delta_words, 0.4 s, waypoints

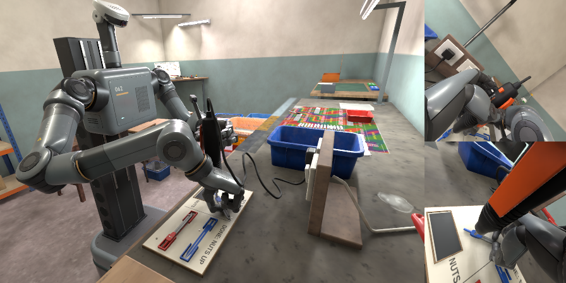R 17 358 434, -2 100 0, 99 2 12, 0, tips 17 34 108, 24 53 109, 6 45 63, -13 39 58. L -12 184 490, -30 -1 -95, -95 5 30, 40, tips 17 -19 124, 26 -76 125, 6 -76 125, -13 -38 59. Base. Camera 370, -2 37 93, 100 5 0

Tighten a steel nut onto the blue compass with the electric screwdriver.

R right 0 open 1t501508496i499492495m500500500r500501500 L up 1 tipaway 0 close 15t503480496i499510498m500509498r500500500
